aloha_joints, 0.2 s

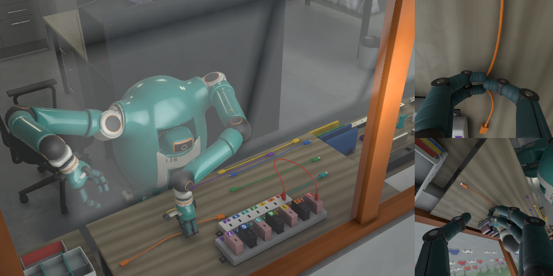R joints 46 117 -24 99 139 -86 -127, 369 -407 260, 9 41 -91, -75 63 21, 46, tips 0 -32 146, 12 31 146, -12 31 146. L joints 105 8 -84 66 -87 80 -101, 437 -148 12, 1 0 -100, -100 0 -1, 0, tips 0 7 129, 12 -4 130, -12 -3 130. Torso joints 468. Base. Camera 1543 -698 1233, -72 42 -55, 53 85 -4
[1.827, 0.140, -1.461, 1.153, -1.512, 1.395, -1.761, 0.00, 0.000, 0.007, 0.129, 0.012, -0.004, 0.130, -0.012, -0.003, 0.130, 0.796, 2.043, -0.425, 1.730, 2.433, -1.493, -2.210, 0.36, 0.000, -0.032, 0.146, 0.012, 0.031, 0.146, -0.012, 0.031, 0.146, 0.468, 0.000, 0.000, 0.000]

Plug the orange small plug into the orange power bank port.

[1.864, 0.160, -1.433, 1.167, -1.484, 1.431, -1.758, 0.00, 0.000, -0.005, 0.121, 0.012, 0.006, 0.124, -0.012, 0.005, 0.125, 0.794, 2.040, -0.425, 1.730, 2.430, -1.493, -2.208, 0.36, 0.000, -0.032, 0.145, 0.012, 0.031, 0.146, -0.012, 0.031, 0.146, 0.468, 0.000, 0.000, 0.000]
